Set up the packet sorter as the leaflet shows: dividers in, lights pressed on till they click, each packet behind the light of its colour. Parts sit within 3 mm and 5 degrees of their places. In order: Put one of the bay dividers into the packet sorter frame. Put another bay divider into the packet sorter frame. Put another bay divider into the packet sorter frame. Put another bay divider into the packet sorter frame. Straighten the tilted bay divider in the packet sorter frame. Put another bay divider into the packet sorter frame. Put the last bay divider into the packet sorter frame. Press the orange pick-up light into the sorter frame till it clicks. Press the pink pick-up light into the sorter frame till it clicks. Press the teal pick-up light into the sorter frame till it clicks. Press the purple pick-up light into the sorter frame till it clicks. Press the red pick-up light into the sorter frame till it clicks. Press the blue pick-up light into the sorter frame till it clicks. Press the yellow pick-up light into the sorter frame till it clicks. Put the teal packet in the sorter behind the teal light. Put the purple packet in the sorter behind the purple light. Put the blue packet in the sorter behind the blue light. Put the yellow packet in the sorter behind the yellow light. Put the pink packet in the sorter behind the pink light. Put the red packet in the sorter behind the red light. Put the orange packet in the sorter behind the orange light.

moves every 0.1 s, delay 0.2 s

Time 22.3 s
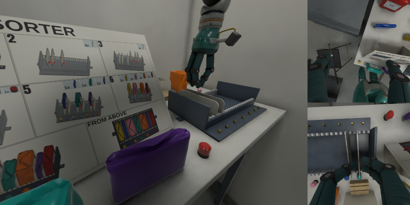C523 R536518335497600498414496449012t500485645i512514646m488514646e477451295 L398461268500600500570500572126t500575645i512426647m488426647e395433199 E455524

R503500500500500501500 B483474534
B481469540
B480467543
B480468543
B481471539
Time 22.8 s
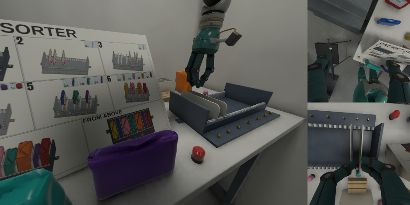C523 R536518335497600498414496449012t500485645i512514646m488514646e476451295 L398461268500600501570500572126t500575645i512426647m488426647e393433201 E455524

B484475533
B488481525
B493489515
hold
hold
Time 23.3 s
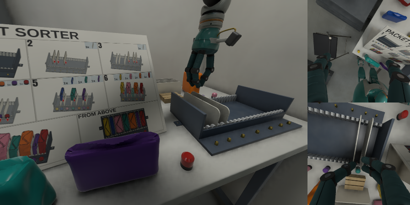C523 R536518335497600498414496449012t500485645i512514646m488514646e476451295 L398461268500600500569500572126t500575645i512426647m488426647e394433200 E455524

hold
hold
hold
hold
hold
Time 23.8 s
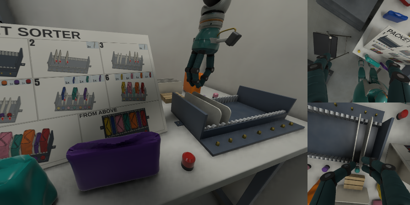C523 R536518335497600498414496449012t500485645i512514646m488514646e477451295 L397461268500600500570500572126t500575645i512426647m488426647e395433199 E455524

R495500513500490500500
R490500529501478500500
R485501543501467499500
R482501552501460499500
R480501555501457500500
